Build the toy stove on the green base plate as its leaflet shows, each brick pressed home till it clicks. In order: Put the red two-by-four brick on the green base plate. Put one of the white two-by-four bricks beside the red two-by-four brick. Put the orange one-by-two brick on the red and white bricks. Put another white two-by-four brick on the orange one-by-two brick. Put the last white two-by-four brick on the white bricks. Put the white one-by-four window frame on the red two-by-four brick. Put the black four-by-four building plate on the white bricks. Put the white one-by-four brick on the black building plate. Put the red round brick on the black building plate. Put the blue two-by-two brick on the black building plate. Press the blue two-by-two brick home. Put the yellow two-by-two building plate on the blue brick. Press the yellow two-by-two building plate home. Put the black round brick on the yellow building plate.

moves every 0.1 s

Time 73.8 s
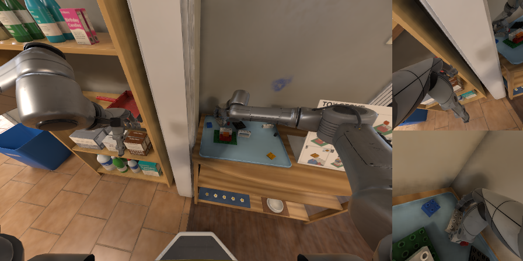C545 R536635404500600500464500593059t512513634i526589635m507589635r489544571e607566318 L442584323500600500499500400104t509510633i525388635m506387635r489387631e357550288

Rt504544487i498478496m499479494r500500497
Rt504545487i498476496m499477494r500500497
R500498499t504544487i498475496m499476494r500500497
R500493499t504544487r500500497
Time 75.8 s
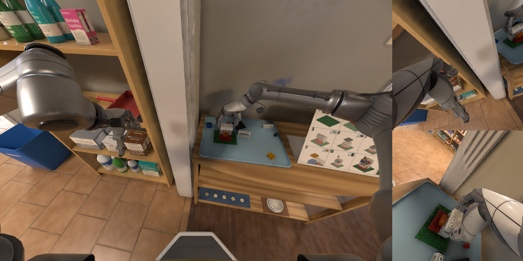C545 R540620377500600500401500515057t513515634i525588635m507588635r488546560e620552309 L442585323500600500499500400104t509510633i525388635m506387635r489387631e357550288

R500502499t503545486
Rt503545486
Rt503545486
Rt503545486
R500500498t503545486
R500501498500500499500t503544486
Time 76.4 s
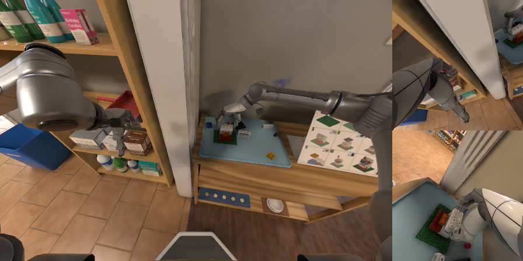C545 R540622377500600500401500515057t513515634i525588635m507588635r488546560e620552310 L442585323500600500499500400104t509510633i525388635m506387635r489387631e357550288

Rt503544486
R500501499t503545486
R500502499t503544486
R501502499t503544486
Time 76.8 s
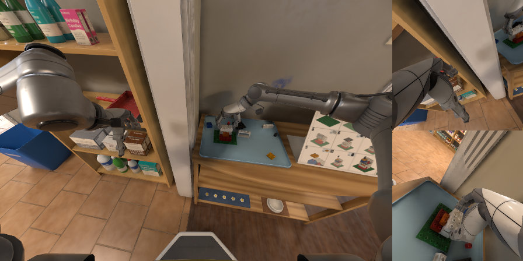C545 R540623376501600499401501515057t513515634i525588635m507588635r488546560e620553310 L442585323500600500499500400104t509510633i525388635m506387635r489387631e357550288

R501503499t502544486
R500504499t502544486
R500506499t502544487
R500508499t502545487
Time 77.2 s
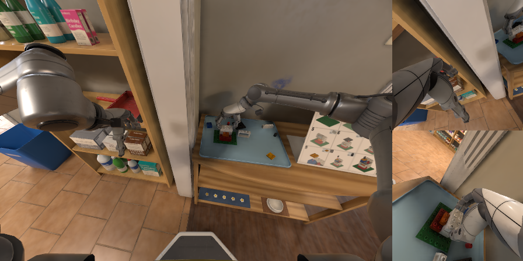C545 R541623377501600500401501515057t513515634i525588635m507588635r488546560e619553310 L442585323500600500499500400104t509510633i525388635m506387635r489387631e357550288

R500510499t502545487
R500512499t502545487
R501514499t505545487
R501515499t505545487
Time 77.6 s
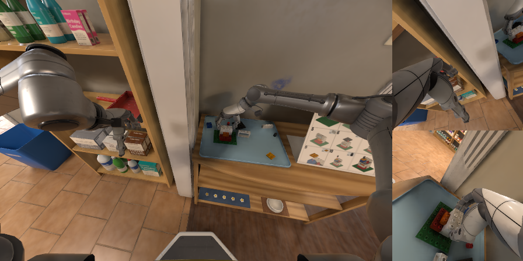C545 R540624377500600500401500515057t513514634i526587635m507587635r488546560e619554311 L442585324500600500499500400104t509510633i525388635m506387635r489387631e357551289

Rt505545487i498477496
R501513499t505545487
R501508499t505545487
R501503498t505545487
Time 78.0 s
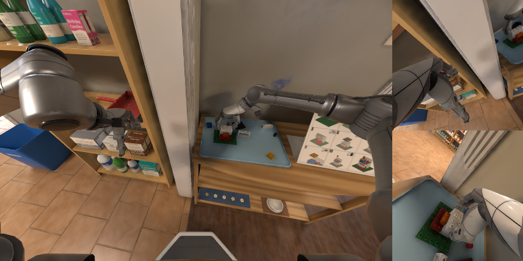C545 R541624378501600500401500515057t513514634i526587635m507587635r488546560e619554311 L442585324500600500499500400104t509510633i525388635m506387635r489387631e357551289

R501503499t505545487
Rt505545487
R501503498t505545487
Rt505545487
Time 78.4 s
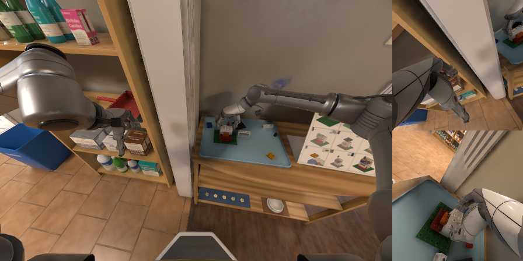C545 R541624377501600500401501515057t513514634i526587635m507587635r488546560e619554310 L442585324500600500499500400104t509510633i525388635m506387635r489387631e357550288

Rt503535492i499482497m500483496
R500501498t501512499i500494500m500494499
R500499498t500499500i500501500m499500500
Rm500501500
R501499499i500501500
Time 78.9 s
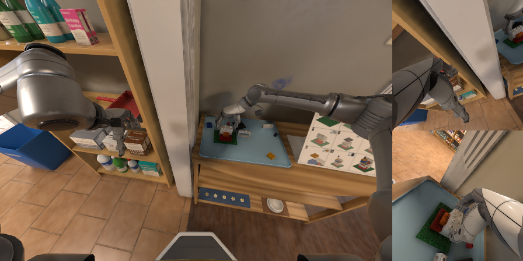C545 R540624377501600499401501515060t512512634i526589635m506589635r488546560e620554310 L442585323500600500499500400104t509510633i525388635m506387635r489387631e357550288

Rt500500499m500501500
R500498499t500498500i500503500m500502500
R500495499t499494500i500507500m500507500r500499503e498495502
R500492499t499492500i500509500m500509500r500499506
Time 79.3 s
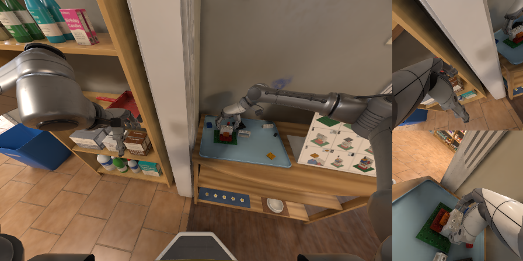C545 R540623377501600499401501515067t512509633i526592635m507592635r488546561e619553310 L442584323500600500499500400104t509510633i525388635m506387635r489387631e357550288

R500486499t499496500i500505500m500506500r500499507
R500481499t500499500i500501500m500501500r501499506
R500479499t500502500i500498500m500498500r501499505
R500481499i500498500m500497500r501499504
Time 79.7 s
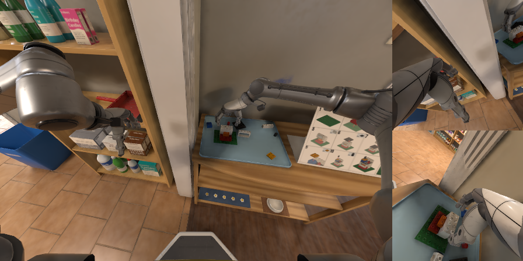C545 R540616377501600500401501515076t511505633i526597635m507597635r489544569e620549309 L442584323500600500499500400104t509510633i525388635m506387635r489387631e357550288

R500488499i500498500
R500494499
hold
hold
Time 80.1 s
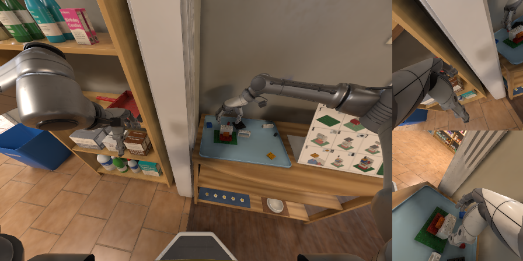C545 R540613376501600499401501515073t511506633i526595635m507595635r490544571e620548309 L442584323500600500499500400104t509510633i525388635m506387635r489387631e357550288

hold
Rt500499501i499503501m500494499
Rt499494501i496508501m499477490
Rt498488501i493513500m499457467
Rt498486499i493513498m500463455
